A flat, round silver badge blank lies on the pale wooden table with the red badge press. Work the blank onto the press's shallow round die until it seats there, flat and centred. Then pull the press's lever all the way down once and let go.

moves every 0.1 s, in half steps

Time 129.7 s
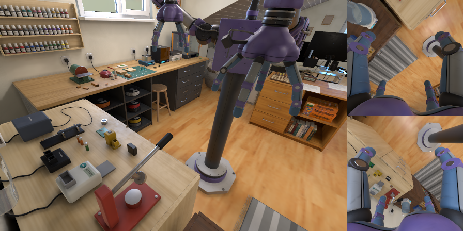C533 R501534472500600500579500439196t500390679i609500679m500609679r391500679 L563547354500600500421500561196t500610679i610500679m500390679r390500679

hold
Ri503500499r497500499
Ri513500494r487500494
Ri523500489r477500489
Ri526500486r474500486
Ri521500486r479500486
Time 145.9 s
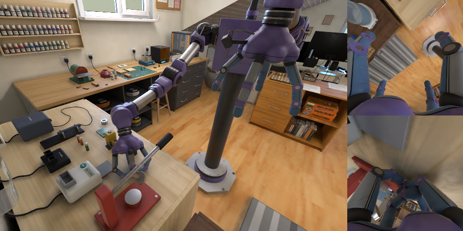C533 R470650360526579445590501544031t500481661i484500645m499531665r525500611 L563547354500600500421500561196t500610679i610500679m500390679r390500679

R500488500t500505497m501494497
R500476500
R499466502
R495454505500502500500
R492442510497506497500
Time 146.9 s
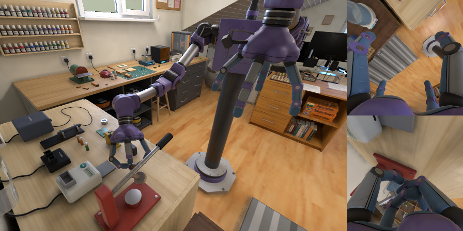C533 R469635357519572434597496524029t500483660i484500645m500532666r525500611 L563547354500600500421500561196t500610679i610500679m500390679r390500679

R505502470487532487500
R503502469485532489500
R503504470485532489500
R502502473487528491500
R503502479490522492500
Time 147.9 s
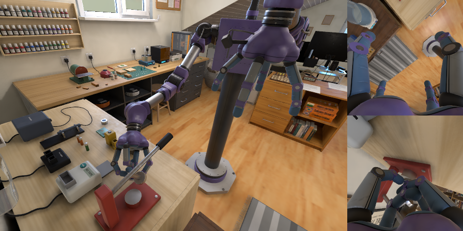C533 R469635347502560420598484491030t500482660i484500645m500532666r525500611 L563547354500600500421500561196t500610679i610500679m500390679r390500679

R507502476503496503500
R511502460506494507500
R512502454506494509500
R512500456506494507500
R512502462505496505500
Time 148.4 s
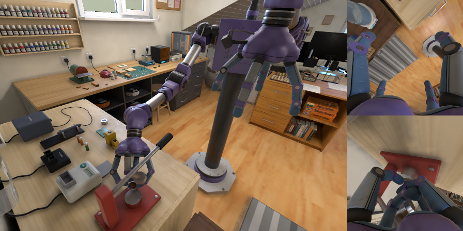C533 R472635337503564423599490496030t500483660i484500645m500532666r525500611 L563547354500600500421500561196t500610679i610500679m500390679r390500679

R507502468
R506502472
R503502477
R503504479
R503508487
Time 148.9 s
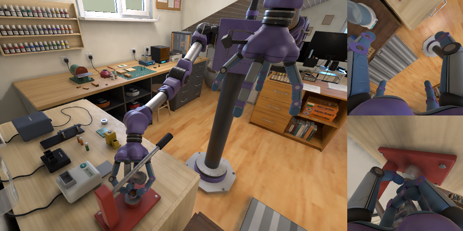C533 R474636330503564423599491496029t500483660i484500645m500532666r525500611 L563547354500600500421500561196t500610679i610500679m500390679r390500679

R501510496
R500510500
R500508500
hold
hold
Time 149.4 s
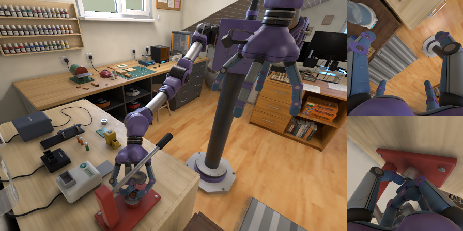C533 R474638330503564423599491496030t500483660i484500645m500532666r525500611 L563547354500600500421500561196t500610679i610500679m500390679r390500679

hold
hold
Rt500498500m500502499
hold
Rm500504502
Rt500498501m500504502
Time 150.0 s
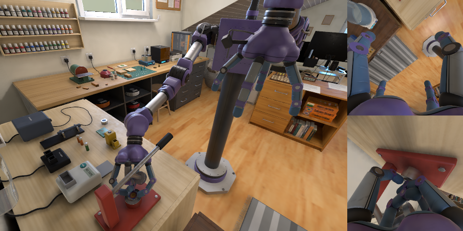C533 R474638330503564423599491496033t500481660i484500645m500534665r525500611 L563547354500600500421500561196t500610679i610500679m500390679r390500679

Rt500498501m500504502
Rt500498500m500504501
Rt500498500m500504501
Rt500498500m500504501
Rt500498500m500504501
Rt500498500m500504501
Rt500498500m500504501
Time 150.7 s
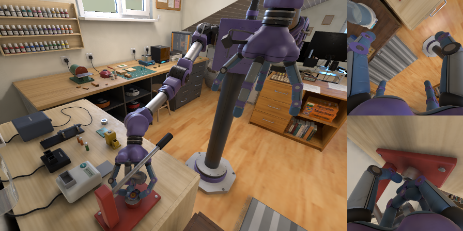C533 R474638330503564423599491496047t500476661i484500645m500542668r525500611 L563547354500600500421500561196t500610679i610500679m500390679r390500679

Rt500498500m500504501
Rt500498500m500504501
R499498502t500497500m500503501
R498492511t500497501
R495488524t500496502m500501501
R494488536t500496502
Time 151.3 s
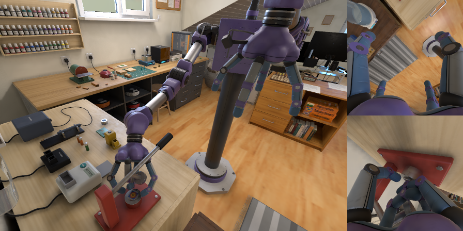C533 R474637333503564424599491496056t500471662i484500645m500547670r525500611 L563547354500600500421500561196t500610679i610500679m500390679r390500679

R493490547t500496502m500501501
R491492558t500495503
R491494558t500495503m500501501
R493494547t500495503
R494496528t500495503m500501501
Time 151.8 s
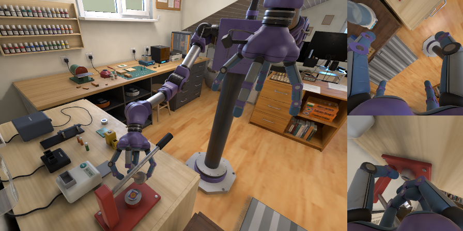C533 R471634345502564424599491495064t500465666i484500645m500548671r525500611 L563547354500600500421500561196t500610679i610500679m500390679r390500679

R497500513t500494503
Rt500494503m500501501
R500500500t500494503
Rt500493503m500501501
Rt500493503m500501501
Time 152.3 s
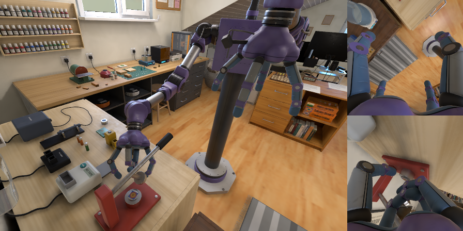C533 R471634347503564423599491496075t500455671i484500645m500549672r525500611 L563547354500600500421500561196t500610679i610500679m500390679r390500679

Rt500493503
R503490505500496500500t500482504i494500492m500505503
R507470513500488500500t500483504m500505503
R514446523502478500500t500485503m500505503
R520424530503468497500t500491502m500505503
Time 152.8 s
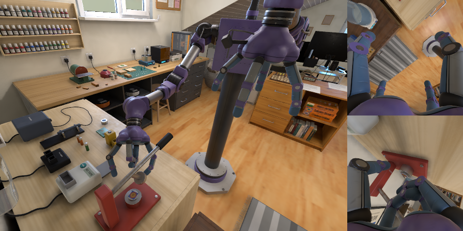C533 R472630349507564424600491501100t500435677i484500645m500554676r525500611 L563547354500600500421500561196t500610679i610500679m500390679r390500679

R521410536505464497500m500505503
R521406538505462495500
R526406539505460495500
R525408537503460497500
R535410527503462497500
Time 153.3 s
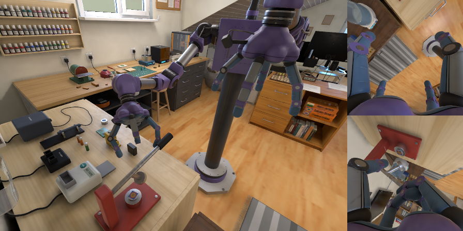C533 R479605360533567433593488535113t500428678i483500645m500560679r525500611 L563547354500600500421500561196t500610679i610500679m500390679r390500679

R552420512505468495500
R570438492503476497500
R582462472501486498500
R583482460
R578496457502498500500
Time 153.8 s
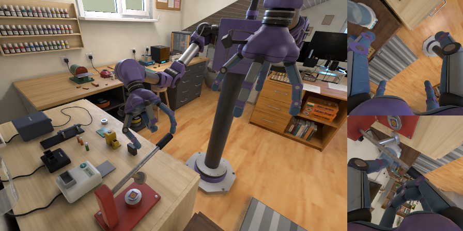C533 R497592358545567441586486550113t500428678i483500645m500560679r525500611 L563547354500600500421500561196t500610679i610500679m500390679r390500679

R563508464
R542516478
R520516489
R507510496
hold
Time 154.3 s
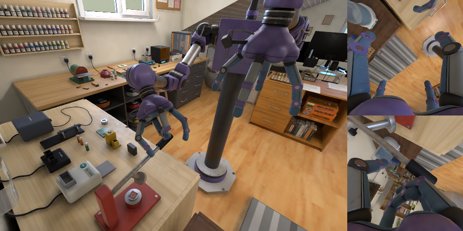C533 R507594353545568442585486550113t500428678i483500645m500560679r525500611 L563547354500600500421500561196t500610679i610500679m500390679r390500679

hold
hold
R500506502
R501516504500498500500
R504530507495498503500
R506542509490500509500
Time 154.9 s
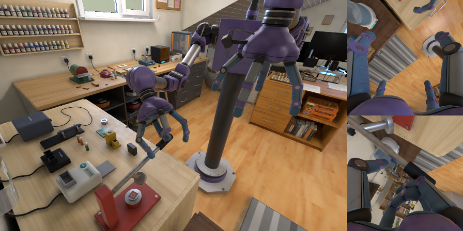C533 R507596353546568442585486551113t500428678i483500644m500560679r525500611 L563547354500600500421500561196t500610679i610500679m500390679r390500679

R508556508484500512500
R508564506483500514500
R505570505481500515500
R503570503481500515500
R500568500482502512500
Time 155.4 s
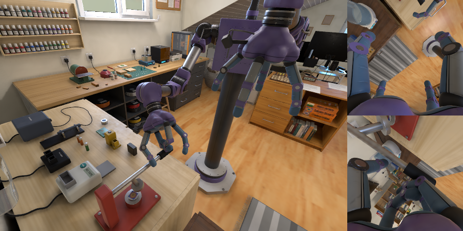C533 R509613355537563432585505552113t500428678i483500644m500560679r525500611 L563547354500600500421500561196t500610679i610500679m500390679r390500679

R500562498482502512500
R497556497484500512500
R497550495486500510500
R494544493489500507500
R494538493491500506500
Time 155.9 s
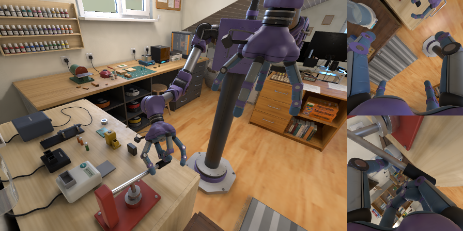C533 R508625354532558425584519550113t500428678i483500644m500560679r525500611 L563547354500600500421500561196t500610679i610500679m500390679r390500679

R496532493491500506500
R497526495493502504500r501500502
R497522495495500503500i494499492
R497520495495500503500
Ri491499488
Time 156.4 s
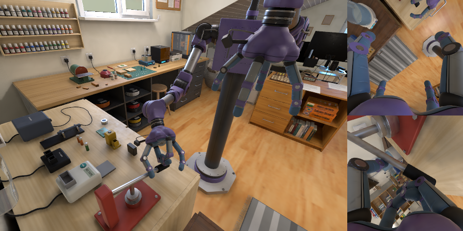C533 R507629353528555422584526549113t500428678i482501643m500560679r525500611 L563547354500600500421500561196t500610679i610500679m500390679r390500679

Ri491498486
Ri491497486
Ri491496486
Ri491497486
Ri494498492
Ri496499494
R499508496499496496500
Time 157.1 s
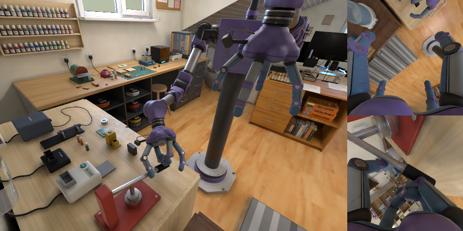C533 R507630353527556422584526548113t500428678i481501642m500560679r525500610 L563547354500600500421500561196t500610679i610500679m500390679r390500679

R502494500503496493500i493499490
R505474503505498488500i493499491
R508452506511498485500i495499493
R508436506516498482500i495500494
R505424503520498481500
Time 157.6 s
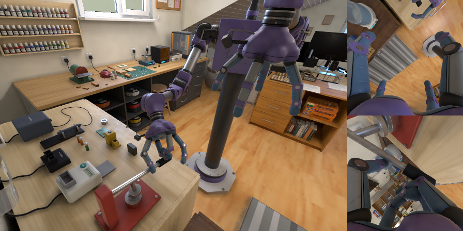C533 R508622355532559426585516550113t500428678i482500643m500560679r525500611 L563547354500600500421500561196t500610679i610500679m500390679r390500679

R502418500522498478500i495500494
R497414495522498478500
R491416490522498478500
R489418486522500480500
R490430486517500486500
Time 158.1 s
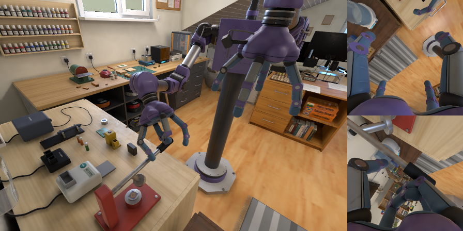C533 R507599354544567440585489551113t500428678i483500644m500560679r525500611 L563547354500600500421500561196t500610679i610500679m500390679r390500679

R494448491
R492456502
R485452516
R477450532498500500500
R470460548
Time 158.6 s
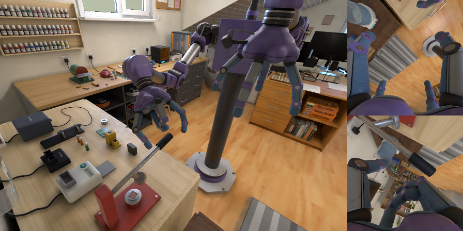C533 R504586356546567442585485550113t500428678i483500644m500560679r526500611 L563547354500600500421500561196t500610679i610500679m500390679r390500679

R466468557
R465470560
R468474555
R476478545
R484486528
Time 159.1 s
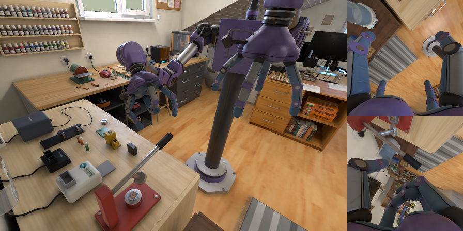C533 R496578370546567442585485550113t500428678i483500644m500560679r526500611 L563547354500600500421500561196t500610679i610500679m500390679r390500679

R493494512
R499498502
hold
hold
hold
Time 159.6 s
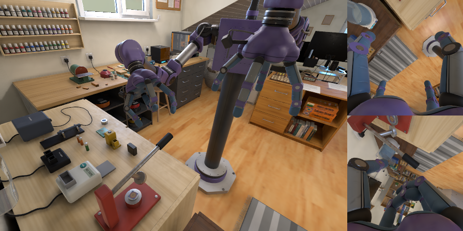C533 R495578372546567442585485550113t500428678i483500644m500560679r526500611 L563547354500600500421500561196t500610679i610500679m500390679r390500679

hold
hold
hold
hold
hold
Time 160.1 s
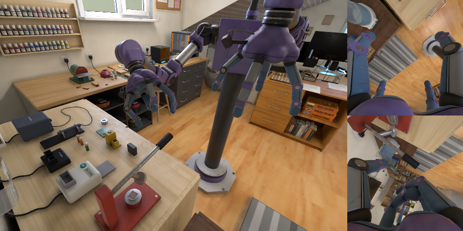C533 R495578372546567442585485550113t500428678i483500644m500560679r526500611 L563547354500600500421500561196t500610679i610500679m500390679r390500679

done
